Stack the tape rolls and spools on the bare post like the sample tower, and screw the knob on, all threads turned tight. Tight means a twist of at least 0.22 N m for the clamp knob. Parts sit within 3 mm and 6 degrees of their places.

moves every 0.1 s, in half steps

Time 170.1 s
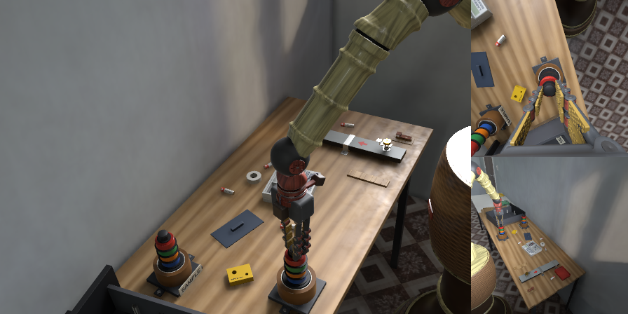C537 R511722449500600500554500416028e583578470

R506498501499612498500
R506498501499612498500
R506498501499610498500
R504498499499610498500
R504498499499612498500
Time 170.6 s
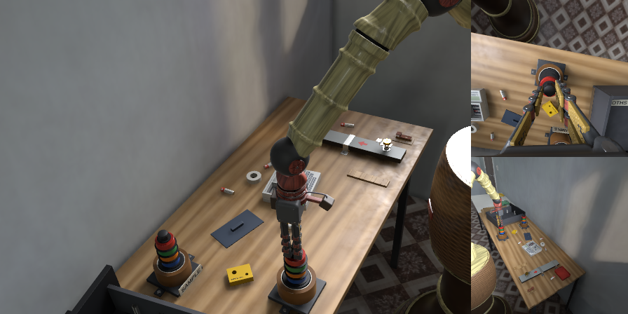C537 R511722449500600500455500411028e583578470

R504498499499612498500
R504498499499612498500
R503498500500610500500
R503498500500610500500
R503498500499612498500
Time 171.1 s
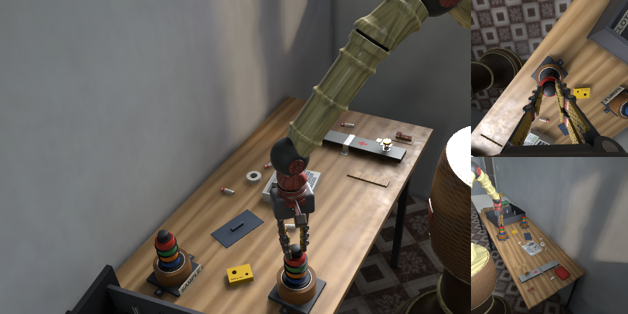C537 R511722449500600500400500493028e583578470

R503498500499612498500
R503498500500612500500
R503498500500612500500
R503498500500610500500
R503498500500586500500
